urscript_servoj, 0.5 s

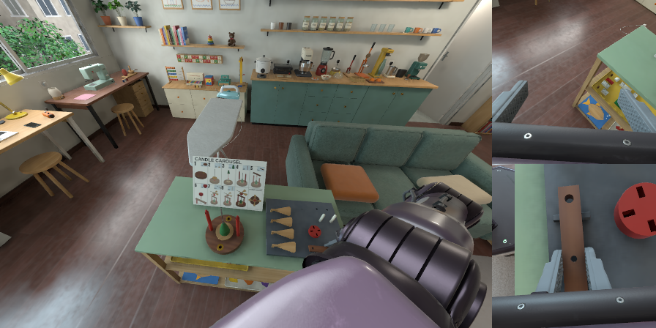R joints -19 73 -67 60 17 40 -139, 148 -530 43, 31 40 -86, 78 -62 -1, 25. L joints -1 113 -110 141 74 1 -112, 240 397 347, 83 -2 -56, 7 -99 13, 110. Torso joints 916. Base. Head -34 43. Camera 135 -32 873, 60 -42 -69, -56 -83 1
servoj([-0.3267, 1.2810, -1.1696, 1.0399, 0.2922, 0.6996, -2.4275]) # right
rq_move(196) # right
servoj([-0.0162, 1.9771, -1.9253, 2.4535, 1.2910, 0.0160, -1.9466]) # left
rq_move(0) # left
set_torso([0.916])
set_base([0.000, 0.000, 0.0000])
set_head([-0.5961, 0.7522])

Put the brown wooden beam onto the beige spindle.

servoj([-0.4204, 1.5717, -1.1915, 1.4834, 0.4197, 0.4925, -2.3441]) # right
rq_move(255) # right
servoj([-0.0160, 1.9778, -1.9246, 2.4523, 1.2901, 0.0162, -1.9444]) # left
set_base([0.000, 0.000, 0.0002])
set_head([-0.5937, 0.7526])
